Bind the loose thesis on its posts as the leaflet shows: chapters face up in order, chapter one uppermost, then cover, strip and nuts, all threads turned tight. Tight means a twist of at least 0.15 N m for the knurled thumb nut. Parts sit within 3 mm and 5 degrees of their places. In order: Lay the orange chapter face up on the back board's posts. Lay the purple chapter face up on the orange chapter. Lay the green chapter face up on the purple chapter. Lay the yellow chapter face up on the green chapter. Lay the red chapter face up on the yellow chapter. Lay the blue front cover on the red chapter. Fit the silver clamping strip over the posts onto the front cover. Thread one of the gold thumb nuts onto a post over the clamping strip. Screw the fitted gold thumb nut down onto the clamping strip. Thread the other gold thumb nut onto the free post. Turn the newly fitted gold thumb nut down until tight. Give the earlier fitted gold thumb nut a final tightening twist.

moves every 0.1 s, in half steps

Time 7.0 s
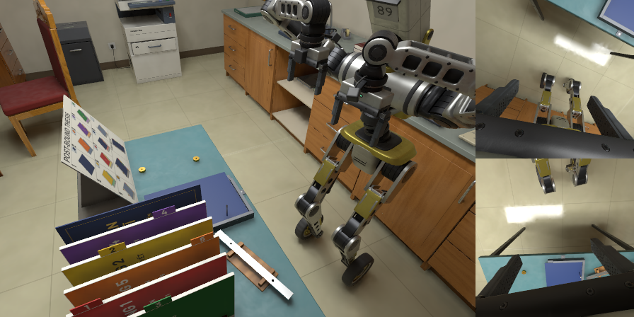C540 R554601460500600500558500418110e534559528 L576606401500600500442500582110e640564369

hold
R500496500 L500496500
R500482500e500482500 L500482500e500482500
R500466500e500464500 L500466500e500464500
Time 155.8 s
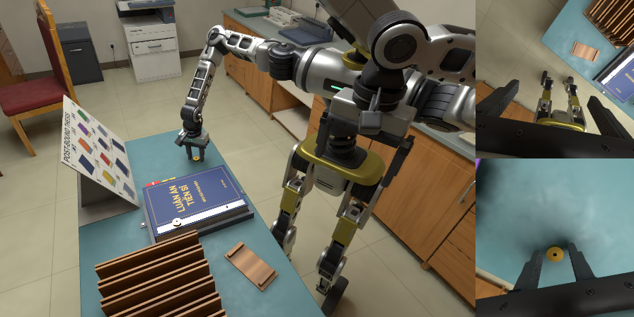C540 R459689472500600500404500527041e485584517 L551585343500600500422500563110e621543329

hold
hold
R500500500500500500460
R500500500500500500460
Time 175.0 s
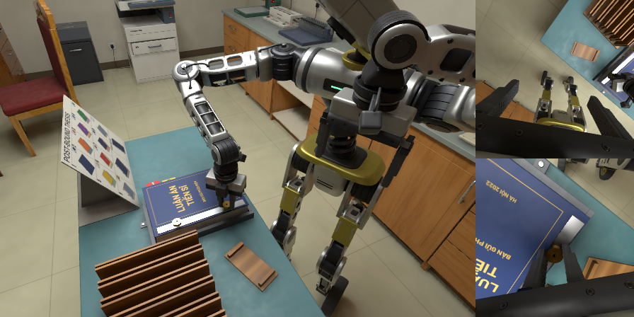C540 R493673396500600500595500469025e463593457 L551585343500600500422500563110e621543329

hold
R500500500500526500500
R500500500500572500500
R500500500500604500500
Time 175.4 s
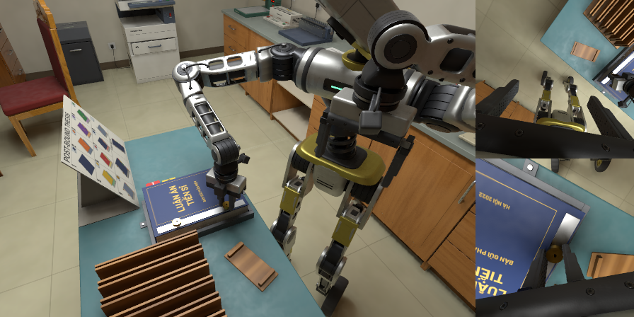C540 R493673396500600500585500447025e463594457 L551585343500600500422500563110e621543329

R500500500500614500500
R500500500500616500500
R500500500500618500500e502508504
R500500500500618500500
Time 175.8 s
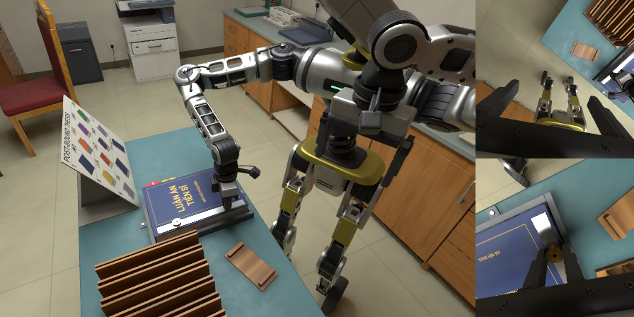C540 R493673396500600500515500401025e463597458 L551585343500600500422500563110e621543329

R500500500500616500500
R500500500500616500500
R500500500500618500500
R500500500500618500500e502508502
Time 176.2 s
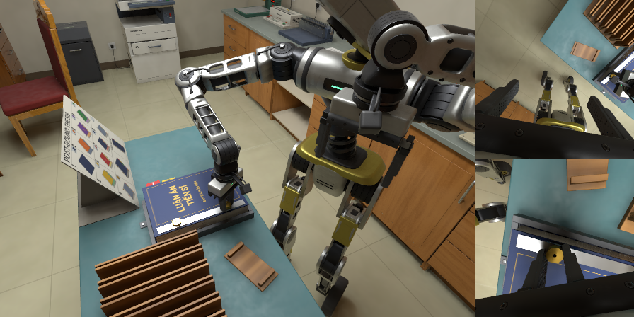C540 R493673396500600500434500425025e464600460 L551585343500600500422500563110e621543329

R500500500500616500500
R500500500500616500500
R500500500500616500500
R500500500500616500500
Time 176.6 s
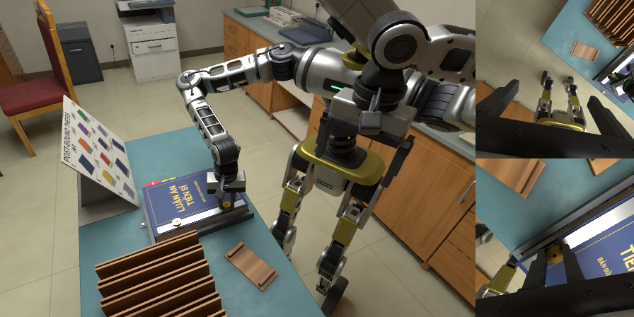C540 R493673396500600500400500491025e464603461 L551585343500600500422500563110e621543329

R500500500500618500500
R500500500500618500500e502508504
R500500500500616500500
R500500500500616500500
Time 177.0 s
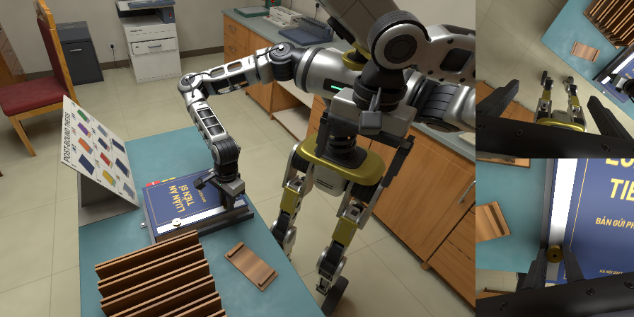C540 R493673396500600500437500578025e465605461 L552585343500600500422500563110e621543329

R500500500500616500500
R500498500500618500500
R500498500500618500500
R500498500500616500500e504510502
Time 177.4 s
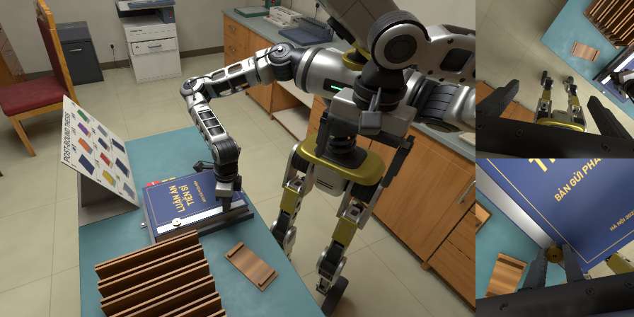C540 R493673396500600500519500598025e467609463 L551585343500600500422500563110e621543329

R500498500500616500500
R500498500500590500500
R500498500500544500500
R500498500500512500500
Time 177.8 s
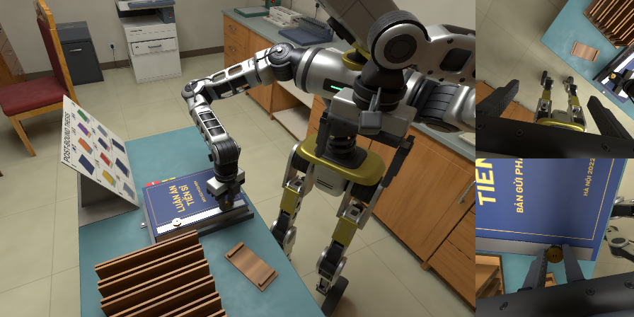C540 R493673396500600500573500568025e467611463 L551585343500600500422500563110e621543329

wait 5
R500496500
hold
hold
R500496500500500500510
hold
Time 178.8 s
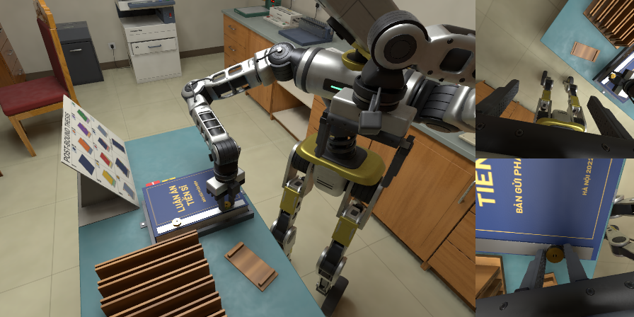C540 R493673396500600500573500568035e467611463 L551585343500600500422500563110e621543329

hold
hold
R500502500500474500500
R500502500500428500500
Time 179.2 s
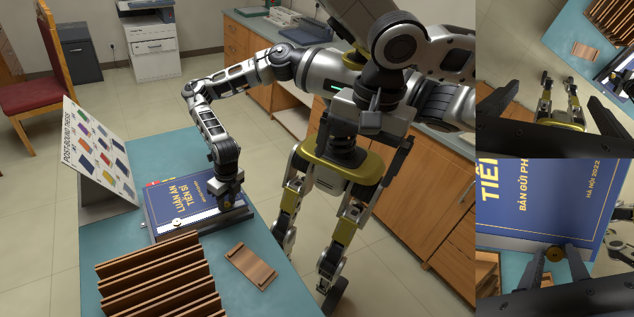C540 R493672396500600500563500578035e467611463 L551585343500600500422500563110e621543329

R500500500500396500500
R500500502502384500500
R500500500500382500500e493480493
R500500500500382498500
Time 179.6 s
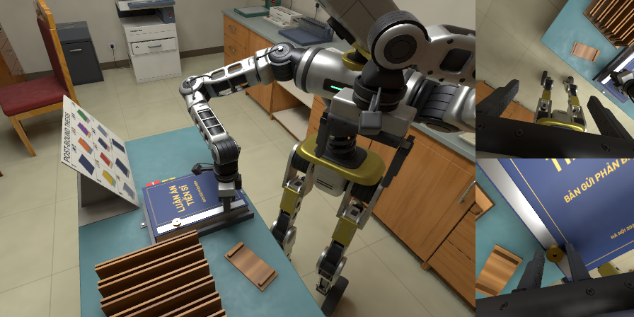C540 R493672396500600500482500598035e466608462 L551585343500600500422500563110e621543329

R500500500500384500500
R500500500500384500500
R500500500500382500500
R500500500500382500500e495482494
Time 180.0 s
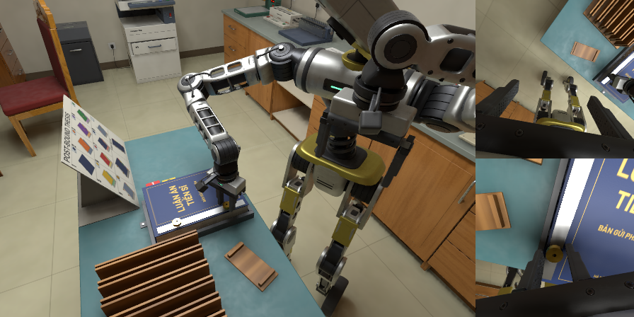C540 R493673396500600500413500549035e465605461 L551585343500600500422500563110e621543329

R500500500500384500500
R500498500500384500500
R500500500500384498500
R500500500500382498500
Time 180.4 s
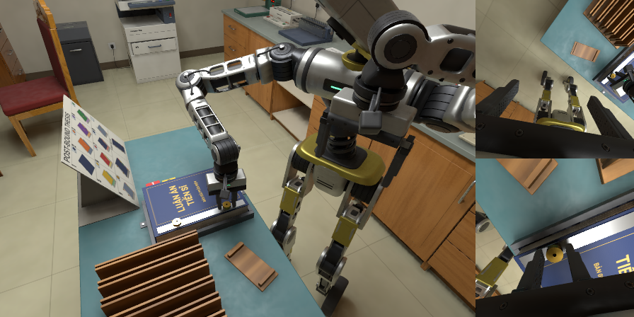C540 R493672396500600500406500466035e464602460 L551585343500600500422500563110e621543329

R500500500500382500500
R500500500500384500500e497482494
R500500500500384500500
R500500500500382500500
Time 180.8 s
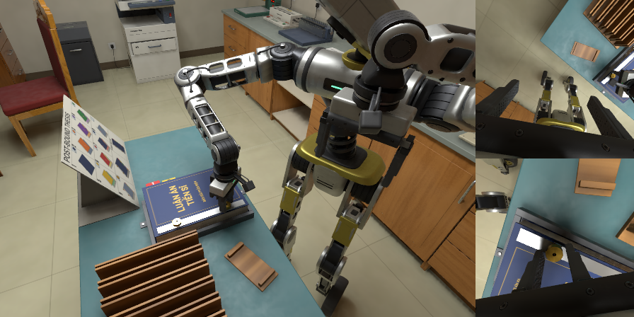C540 R493672396500600500456500410035e464599459 L551585343500600500422500563110e621543329

R502500500500382500500
R500500500500384498500
R500500500500384498500
R500500500500382500500e497482492
